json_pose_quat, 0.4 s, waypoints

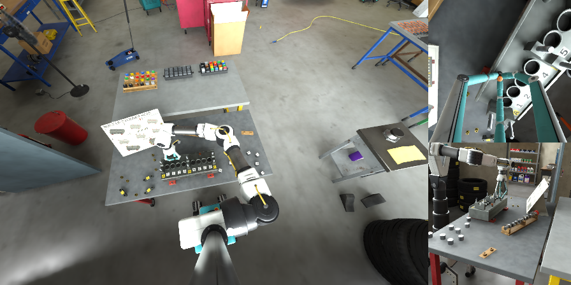R 494 183 128, 0 0 -100, -100 5 0, 8, tips 0 -10 199, 8 6 199, -9 6 198. Base. Camera 46 -16 1139, 45 -10 -89, -23 -97 0
{"arm": {"position": [0.494, 0.183, 0.128], "rotation": [0.002, -0.688, 0.726, -0.001], "gripper": 0.008, "thumb": [0.000, -0.010, 0.199], "index": [0.008, 0.006, 0.199], "middle": [-0.009, 0.006, 0.198]}, "base": [0.000, 0.000, 0.000]}

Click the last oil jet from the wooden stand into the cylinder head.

{"arm": {"position": [0.493, 0.183, 0.109], "gripper": 0.058, "thumb": [0.000, 0.026, 0.182], "index": [-0.035, -0.021, 0.170], "middle": [0.034, -0.019, 0.171]}}
